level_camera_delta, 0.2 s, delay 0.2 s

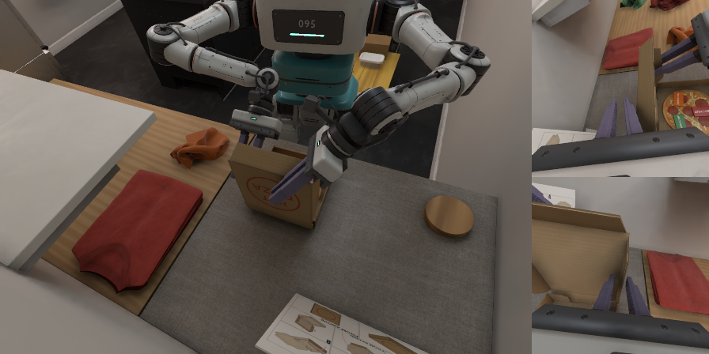R -135 603 443, -35 55 -76, -91 0 42, 26. L -34 519 324, -68 72 -13, 16 32 93, 16. Base. Camera 770, -9 81 58, 99 11 0

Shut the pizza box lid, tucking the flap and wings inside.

R515485549512499495500 L500500500500500500501 B500500500
